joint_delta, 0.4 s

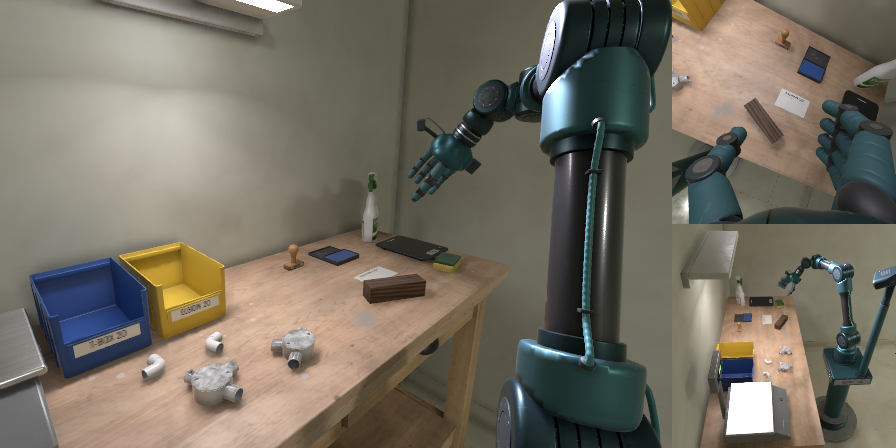R joints 65 17 87 -60 48 53, 439 -383 292, 58 12 -80, 41 -90 17, 89, tips 0 -56 144, 35 51 146, 12 51 146, -12 51 146, -35 51 146. Camera 2 386 434, 66 -70 -27, -72 -69 2

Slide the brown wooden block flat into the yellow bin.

R454592492560559311490t500509501i500496500m500496500r500496500l500496500
